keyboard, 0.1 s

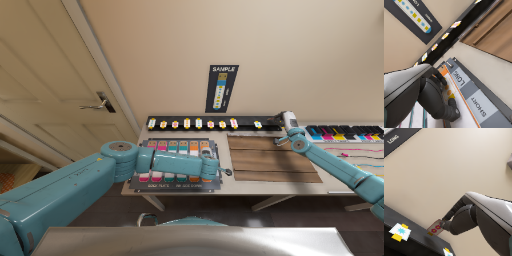R 459 497 493, 1 64 77, 13 -76 64, 0, tips 15 38 124, 17 50 125, 6 44 66. L 71 621 297, 0 100 4, -1 4 -100, 24, tips 16 -20 107, 17 -74 108, 6 -43 74. Base. Head 0 50. Camera 627, 0 77 64, 100 0 0

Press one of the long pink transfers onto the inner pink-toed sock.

L> w1 x1
